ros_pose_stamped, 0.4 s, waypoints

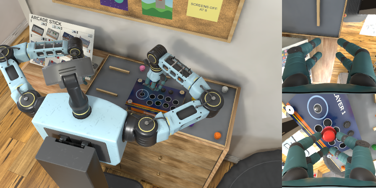R 414 -195 178, 0 -1 -100, 81 -58 1, 28, tips 19 -22 131, 19 22 131, -19 8 127, -19 -8 127. L 384 179 160, 0 0 -100, -100 0 0, 34, tips 18 25 131, 19 -25 131, -19 -25 131, -19 25 131. Base. Camera -392 -354 1227, 57 17 -81, 26 -96 -1
right_pose: {position: {x: 0.4138, y: -0.1948, z: 0.1780}, orientation: {x: 0.890, y: 0.456, z: -0.001, w: 0.005}}
right_gripper: {position: 0.0281}
right_thumb: {thumb_x: 0.0189, thumb_y: -0.0220, thumb_z: 0.1306}
right_index: {index_x: 0.0186, index_y: 0.0222, index_z: 0.1307}
right_middle: {middle_x: -0.0186, middle_y: 0.0080, middle_z: 0.1267}
right_ring: {ring_x: -0.0186, ring_y: -0.0076, ring_z: 0.1269}
left_pose: {position: {x: 0.3840, y: 0.1794, z: 0.1603}, orientation: {x: 0.707, y: -0.707, z: 0.001, w: 0.001}}
left_gripper: {position: 0.0340}
left_thumb: {thumb_x: 0.0182, thumb_y: 0.0254, thumb_z: 0.1314}
left_index: {index_x: 0.0186, index_y: -0.0249, index_z: 0.1313}
left_middle: {middle_x: -0.0186, middle_y: -0.0249, middle_z: 0.1310}
left_ring: {ring_x: -0.0186, ring_y: 0.0246, ring_z: 0.1308}
base: {forward: 0.0000, left: 0.0000, turn_left: 0.000}

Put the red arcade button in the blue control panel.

right_pose: {position: {x: 0.4111, y: -0.1909, z: 0.1060}, orientation: {x: 0.886, y: 0.463, z: 0.001, w: 0.000}}
right_gripper: {position: 0.0136}
right_thumb: {thumb_x: 0.0189, thumb_y: -0.0131, thumb_z: 0.1282}
right_index: {index_x: 0.0186, index_y: 0.0075, index_z: 0.1261}
right_middle: {middle_x: -0.0186, middle_y: 0.0076, middle_z: 0.1267}
right_ring: {ring_x: -0.0186, ring_y: -0.0073, ring_z: 0.1269}
left_pose: {position: {x: 0.3840, y: 0.1781, z: 0.1607}, orientation: {x: 0.707, y: -0.707, z: 0.001, w: 0.001}}
left_middle: {middle_x: -0.0186, middle_y: -0.0250, middle_z: 0.1310}
left_ring: {ring_x: -0.0186, ring_y: 0.0247, ring_z: 0.1308}
base: {forward: 0.0000, left: -0.0001, turn_left: 0.000}
